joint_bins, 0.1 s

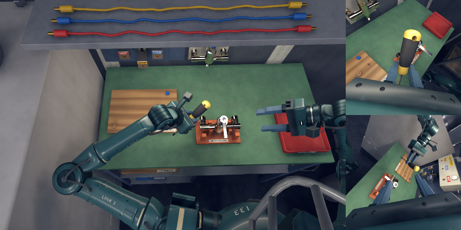R joints 68 24 -33 109 -81 86 -81, 403 2 353, -2 83 -55, 38 52 77, 62. L joints 112 80 -98 128 -80 59 2, 421 225 241, 43 -46 -78, -73 -68 0, 27. Torso joints 419. Base. Camera 88 240 994, 40 7 -91, 19 -98 1

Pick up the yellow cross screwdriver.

138 117 118 115 126 137 106 143 123 121 130 124 148 122 100 0 128 128 128 128
